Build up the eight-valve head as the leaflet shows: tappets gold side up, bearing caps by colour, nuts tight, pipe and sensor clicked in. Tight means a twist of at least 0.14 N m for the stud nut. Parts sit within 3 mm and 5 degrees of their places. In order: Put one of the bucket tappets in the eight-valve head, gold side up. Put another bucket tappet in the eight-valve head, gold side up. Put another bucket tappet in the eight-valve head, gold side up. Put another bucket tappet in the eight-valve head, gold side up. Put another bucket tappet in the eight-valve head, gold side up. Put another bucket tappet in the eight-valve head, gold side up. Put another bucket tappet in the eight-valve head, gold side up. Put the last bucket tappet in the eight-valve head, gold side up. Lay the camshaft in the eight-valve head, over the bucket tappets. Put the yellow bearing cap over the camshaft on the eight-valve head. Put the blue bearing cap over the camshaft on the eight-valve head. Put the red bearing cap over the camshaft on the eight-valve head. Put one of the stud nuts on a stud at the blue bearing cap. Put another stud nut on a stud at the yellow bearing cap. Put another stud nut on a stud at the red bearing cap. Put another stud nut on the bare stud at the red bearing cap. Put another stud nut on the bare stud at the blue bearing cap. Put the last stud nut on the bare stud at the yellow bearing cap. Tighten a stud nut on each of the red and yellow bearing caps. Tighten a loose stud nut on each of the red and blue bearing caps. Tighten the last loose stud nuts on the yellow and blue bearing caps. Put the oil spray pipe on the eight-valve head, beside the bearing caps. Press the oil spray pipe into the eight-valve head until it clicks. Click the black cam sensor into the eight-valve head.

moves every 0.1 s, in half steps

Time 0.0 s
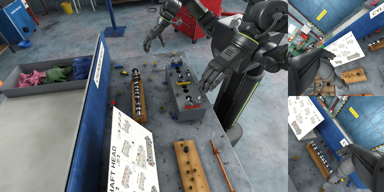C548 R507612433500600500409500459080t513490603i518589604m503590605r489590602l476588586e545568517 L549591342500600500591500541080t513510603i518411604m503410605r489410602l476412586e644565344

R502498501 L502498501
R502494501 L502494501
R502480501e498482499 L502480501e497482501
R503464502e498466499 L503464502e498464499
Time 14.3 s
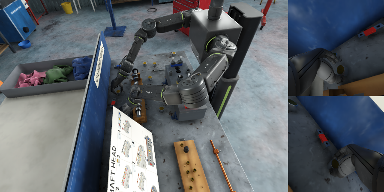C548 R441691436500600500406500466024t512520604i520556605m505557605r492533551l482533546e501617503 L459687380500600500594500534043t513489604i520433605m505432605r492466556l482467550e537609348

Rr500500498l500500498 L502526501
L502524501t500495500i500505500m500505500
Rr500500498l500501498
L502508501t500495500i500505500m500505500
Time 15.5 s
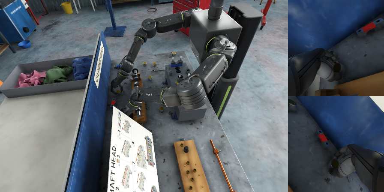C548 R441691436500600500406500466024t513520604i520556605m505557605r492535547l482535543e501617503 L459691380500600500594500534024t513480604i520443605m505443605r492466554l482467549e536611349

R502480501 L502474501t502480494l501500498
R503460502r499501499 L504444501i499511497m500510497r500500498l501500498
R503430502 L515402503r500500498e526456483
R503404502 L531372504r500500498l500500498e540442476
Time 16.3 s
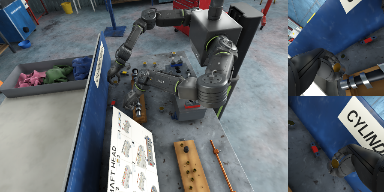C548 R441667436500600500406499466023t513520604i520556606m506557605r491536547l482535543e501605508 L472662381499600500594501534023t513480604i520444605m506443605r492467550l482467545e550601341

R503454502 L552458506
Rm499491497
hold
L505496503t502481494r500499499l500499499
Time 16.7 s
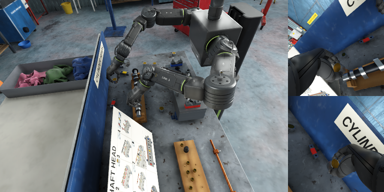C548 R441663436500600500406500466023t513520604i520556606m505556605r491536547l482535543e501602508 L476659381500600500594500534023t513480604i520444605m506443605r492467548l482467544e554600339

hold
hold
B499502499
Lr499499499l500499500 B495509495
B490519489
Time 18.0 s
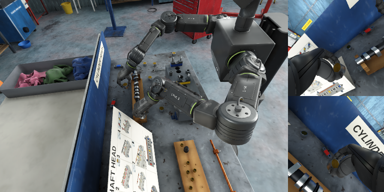C548 R460663421500600500402500483023t513520604i520556606m505556605r491536547l482535543e531602482 L486658361500600500599500517023t513480604i520444605m506443605r491465547l482465543e555600306

L502498501 B473555469
B475550471
B478544474
B482537478
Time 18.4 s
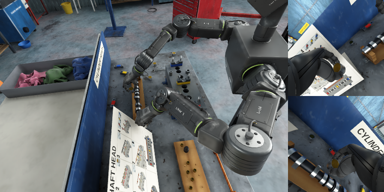C548 R469663412500600500400500492023t513520604i520556606m505556605r491536547l482535543e546602466 L489659349500600500600500508023t513480604i520444605m506443605r491465547l482465543e553600289

B486529483
R502498504 B490519489
B495509495
Rt501519495
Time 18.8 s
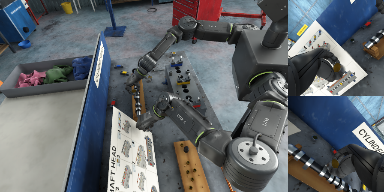C548 R472663408500600501400500495023t513520604i520556606m505556605r491536547l482535543e551602459 L490659344500600500600500505023t513480604i520444605m506443605r491465547l482465543e552600282

hold
hold
hold
hold
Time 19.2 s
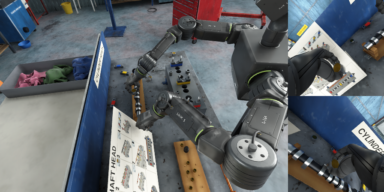C548 R472664408500600500400500495023t513520604i520555606m505556605r491536547l482535543e551602459 L490659345500600500600500505023t513480604i520444605m506443605r491465547l482465543e552600281

hold
hold
hold
hold
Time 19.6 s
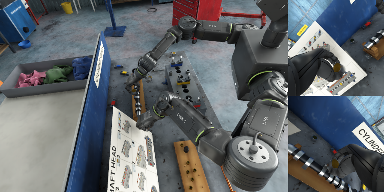C548 R472663408500600500400500495023t513520604i520555606m505556605r491536547l482535543e551602459 L490658345500600500600500505023t513480604i520444605m506443605r491465547l482465543e552600281

hold
R521488509500496500500
R540478522500492500500
R569464541500486500500
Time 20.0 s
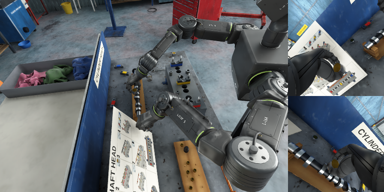C548 R473663409500600500400500494023t513520604i520555606m505556605r491536547l482535543e552600462 L490659344500600500600500505023t513480604i520444605m506443605r491465547l482465543e552600281

R593452555500480500500
R614442564500476500500e565446615
R624436571498472499500
R630434572499470497500 Lt503481495m499510496r500499500
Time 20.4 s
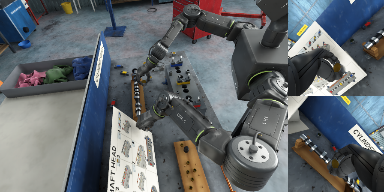C548 R490654419499600500402499482023t513520604i520555606m505556605r491536547l482535543e561593480 L490658345500600500600500505023t513480604i520444605m506443605r491465547l482465543e552600281

R631436573499470497500
R632440572499470497500
R633446574501470498500e618484601
R637468575501470498500e624500595
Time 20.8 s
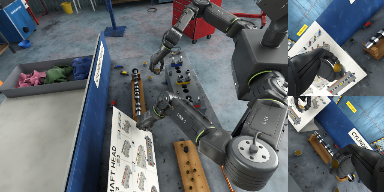C548 R510645430499600500406499466023t512520604i520555606m505556605r491536547l482535543e578588498 L490659345500600500600500505023t514480604i520444605m505444605r491464547l482465543e552601281

R637494575499470497500e630518589
R634526573499470497500
R625550569499472497500
R608562558499476497500
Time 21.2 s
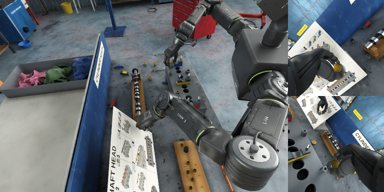C548 R531646442499600500413499451023t512520604i520555606m505556605r491536547l482535543e599593512 L490658345500600500600500505023t514480605i520444605m505444605r491464547l482465543e552601281

R585564545499480497500 Lt501480494i498510497
R556560528
R532552514501492498500
R516536506
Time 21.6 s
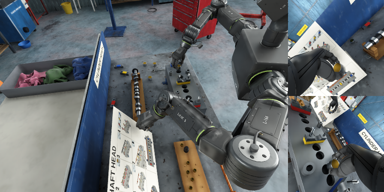C548 R542656448500600499417499444023t512520604i520555606m505556605r491536547l482535543e610601517 L490658345500600500600500505023t514480604i519444605m505444605r491464547l482465543e552601281

hold
hold
Lt500480494
hold
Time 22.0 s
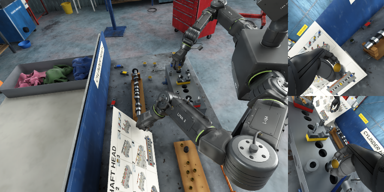C548 R543659448500600500418500443023t512520604i520555606m505556605r491536547l482535543e611602517 L490658345500600500600500505023t514480604i519444605m505444605r491464547l482465543e552601281

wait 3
R501498498
hold
hold
R501500498
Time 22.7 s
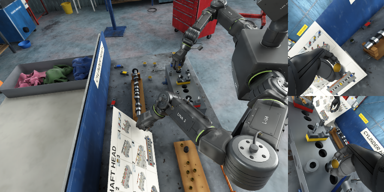C548 R543659448500600500418500443023t512520604i520555606m505556605r491536547l482535543e610602517 L490658345500600500600500505023t513480604i519444605m505444605r491464547l482465543e552601281

hold
hold
hold
R503502502
R502506504500502500500
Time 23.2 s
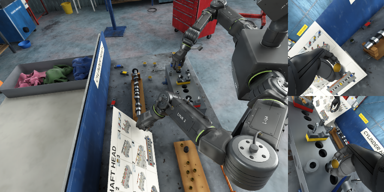C548 R543659448500600500418500443023t512520604i520555606m505556605r491536547l482535543e610602517 L490658345500600500600500505023t513480604i519444605m505444605r491464547l482465543e552601281

R502512504
R503516502
R503516499
R503516499 Lt500480494i499509498
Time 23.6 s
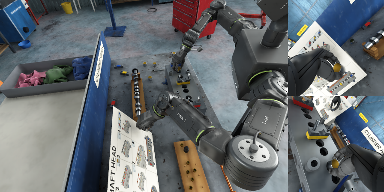C548 R543662449500600500417500444023t512520604i520555606m505556605r491536547l482535543e610603517 L490658345500600500600500505023t513480604i519444605m505444605r491464547l482465543e552601281

hold
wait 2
R503500499
hold
hold
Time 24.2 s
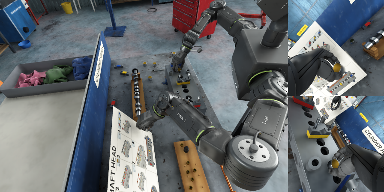C548 R543663449500600500417500444023t512520604i520555606m505556605r491536547l482535543e610604517 L490658345500600500600500505023t512480604i520444605m505444605r491464547l482465543e552601281

Rt501510498i499494499m500496499 L503482517
R502496501t499500500i500499500m500499500 L504464537500498500500
Rt500499500i500501500m500501500 L506436567
R502492501t500501500i500500499m500500499 L509416590500496500500e454436565
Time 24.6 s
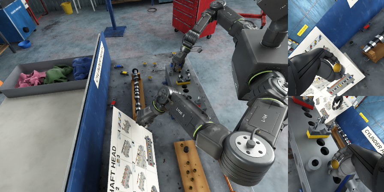C548 R543663448500600500417500444026t512518605i520556606m505557606r491536547l482535543e610604517 L490654350500600500600500505023t512480604i520444605m505444605r491464547l482465543e550598284

R499474504t500501500i500501500m500501500 L517408615e452400593
R495452511500502500500t501500500i500501500m500501500 L528414631500496500500e457380615
R482430534500508500500t500494499i500509500m500508500r500500501l500500501 L541436640500496500500e464380633
R467416560500514500500t500491500i500511500m500510500r500499503 L558460644500494500500e474390644
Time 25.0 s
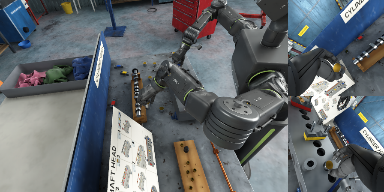C548 R541657451500600500417500445030t513517605i520559606m505560605r491536547l482535543e612602517 L493641370500600500600500507023t512480604i520444605m505444605r491464547l482465543e542581301

R449414586500522500500t500494500i500508500m500508500r500498506l500498504 L581480634e491398643
R440426604500526500500r500500504l500499503 L604492618500496500500e508406635
R433462614500528500500m501500500r500500502l501498503 L629496591500496500500e531408619
R431506618502530501500t500501500r500500502l501499502 L646502566501496498500e536424601
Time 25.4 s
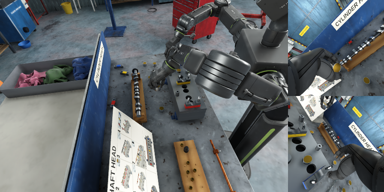C548 R534646464501600500411500454044t512511605i520567606m505568605r491535552l481533547e615600518 L505638388500600499600500510023t512480604i520444605m505444605r491464547l482465543e542565323

R431550618501530503500l501499502 L652514556501494498500e526450594
R432582613502528501500 L648528556e514472605
R433600611502528501500r500500502l500500501 L634550570501496498500
R433608611502528501500 L614566581501496498500
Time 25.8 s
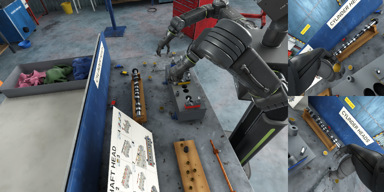C548 R522653482501600499405500469043t512512605i520567606m506567605r491534554l482532549e612603518 L529641399499600500599501513023t512480604i520444605m505444605r491464547l482465543e546558340

R434610613502528501500l500500501 L593574581501496498500
R437608609503528502500l500501501e440524486 L573572571e490548623
R446602596503524502500e438526485 L548566547e475562584
R455594578503520502500 L529556524e465566549
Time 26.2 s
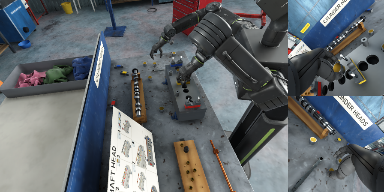C548 R510672502501600499401501485043t512512605i520567606m506567605r491534555l482533550e603606516 L544654413499600499599501515023t512480604i520444605m505444605r491464547l482465543e544564361

R470582552503514502500 L513538509e471550522
R484572528
R495548511
R501526503502502501500 L504500498
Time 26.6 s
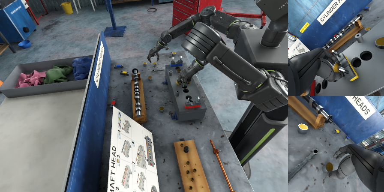C548 R506684509500600499400500491043t512512605i520567606m506567605r491534555l482533550e598611514 L545659414500600500599500515023t512480604i520444605m505444605r491464547l482465543e541570364

Lt503481494i499510497
hold
hold
hold
R502498497
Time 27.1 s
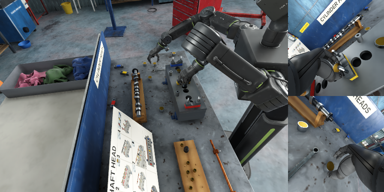C548 R506686510500600500400500492043t512512605i520567606m506567605r491534555l482533550e597612514 L545659414500600500599500515023t512480604i520444605m505444605r491464547l482465543e541570364

hold
L501500496
hold
hold
hold
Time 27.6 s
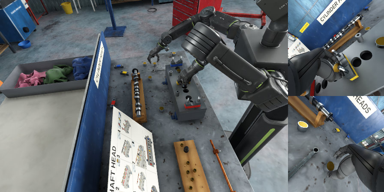C548 R506686510500600500400500492043t512512605i520567606m506567605r491534555l482533550e597612514 L545659414500600500599500515023t513480604i520444605m505444605r491464547l482465543e541570364

R502506497 L501502496
R503516495 L501506496500498500500
R506524494 L501512496
R506524494t500503500i500497500m500497500 L501516496e491518506
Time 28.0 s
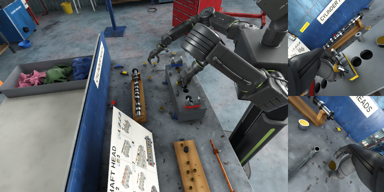C548 R506689509500600500400500492042t512512605i520567606m506567605r491534555l482533550e597612514 L545660413500600500599500515023t513480604i520444605m505444605r491464547l482465543e540571364

R505518496t500505500i500494500m500495500 L502518497e488520507
R502510497t500505500m500495500 L502518497
R502504497t500505500i500493500m500495500
R501502496t500505500i500493500m500495500
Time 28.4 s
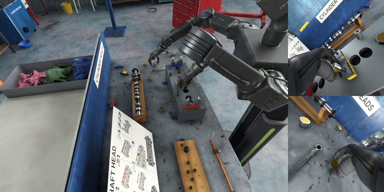C548 R507691509500600500400500492030t513517605i520559606m506561605r491534555l482533550e596613514 L545663413500600500599500516023t513480604i520444605m505444605r491464547l482465543e539573365

Rt500504500i500493500m500495500
Rt500505500i500493500m500495500
Rt500500499i500498499m500497500
Rt501509498i499495498m500497499
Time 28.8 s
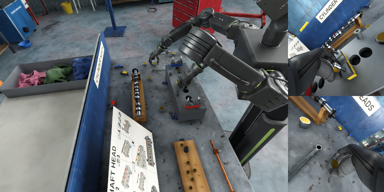C548 R506691509500600500400500492026t512517605i521556606m506557606r491534555l482533550e596613513 L545663413500600500599500516023t513480604i520444605m505444605r491464547l482465543e539574365

Rt502517496i498492497m499494497r500500498l501500498
Rt502523494i498489497m499492497
Rm499492497r500500498
Ri498488497r500500498l501500498
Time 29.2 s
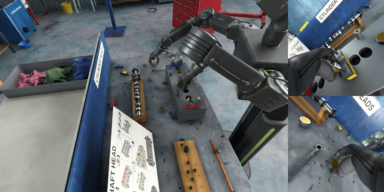C548 R507691509500600500400500492023t512520605i520555606m505556605r491534553l482533548e596613513 L545663413500600500599500516023t513480604i520444605m505444605r491464547l482465543e539574365

R503496495r500500498
Rr500500498l500500498
hold
Rr500500498l500500498
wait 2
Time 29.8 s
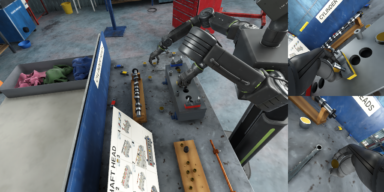C548 R507691509500600500400500492023t512520605i520555606m505556605r492534550l482533545e596613514 L545663413500600500599500516023t513480604i520444605m505444605r491464547l482465543e539574365

R502476497r500501498l500501498 Lt501490498i499505499m500505498
R503450492 Lt500499500i500501500m500501500
R508422477 L502496497t500501500i500499500m500499500
R516404455e526454508 L502492497t500501500i500498500m500498500
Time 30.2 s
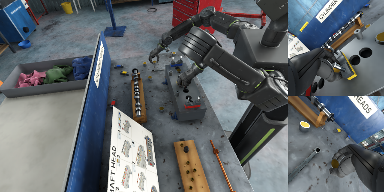C548 R507685508500600500400500492023t512520605i520555606m505556605r492535548l482534543e598611514 L545663413500600500599500516026t513482605i520443606m505443605r491464547l482465543e539574365

R526402421501502498500r500501499l500501499e530454508 L501476496t500501500i500498500m500498500e508482488
R536410392e527458506 L496458492t500502500i500497500m500497500e519460479
R543416370e522466503 L479442474t500505500i500494500m500494500r500500502l500501502e532434456
R547420361500502500500e513468502 L459432453t500504500r500501503l501502503e544414433
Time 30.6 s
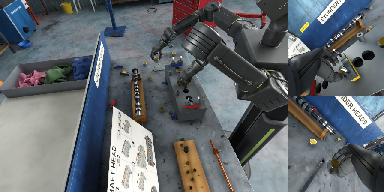C548 R511670493500600500400500493023t512520605i520555606m505556605r492536547l482535542e603604516 L544658412500600500599500515032t513484605i520439606m505439605r491464548l481465543e542568362

R548422359e502470497 L437426432t500502500m500496500r500502506l501502505e552408407
R548424356500502500500e488468492 L422420414l500500503e544424380
R548424356e476464486 L414418406r500500503l500500503e533450361
R548424356498502499500e466460482 L411418402r500500502
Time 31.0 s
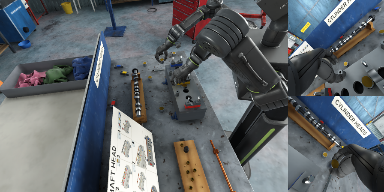C548 R519658471500600501400500494023t512520605i520555606m505556605r492536547l482535542e603599515 L533645400500600500599500515038t513486605i520436606m505436605r491466553l482467548e549555344

R548424356498502499500e452448471 L412420405r500500502l501501502
R548424359 L419426409
R550426357500502500500 L433438424
R550428357 L450454442
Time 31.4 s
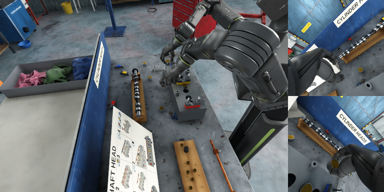C548 R526646449500600500400500495023t512520605i520555606m505556605r492536547l482535542e595590510 L519633386500600500599499515038t513486605i520436606m505435605r491466555l482468550e552555322

R550438353498502499500e420426425 L468470464
R551452351e420412403
R553474348499502497500e417406382 L496494492
R555496346e421402358
